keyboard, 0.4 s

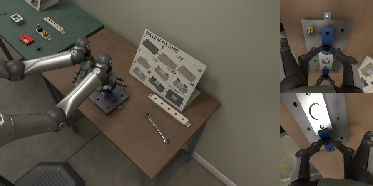R -171 1066 800, 0 100 0, 86 0 52, 14, tips 0 -17 144, 23 99 132, 0 14 146, -23 97 134. L -286 1066 910, 1 100 -1, 73 0 69, 15, tips 0 18 145, 23 -99 132, 0 -15 146, -23 -99 132. Base. Camera 1158, 0 81 59, 100 0 0

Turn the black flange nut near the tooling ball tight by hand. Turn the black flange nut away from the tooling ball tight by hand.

R> k1 e40 x14 index 0 -6 4 ring 0 -5 5 L> w1 e41 x15 index 0 6 5 ring 0 7 6
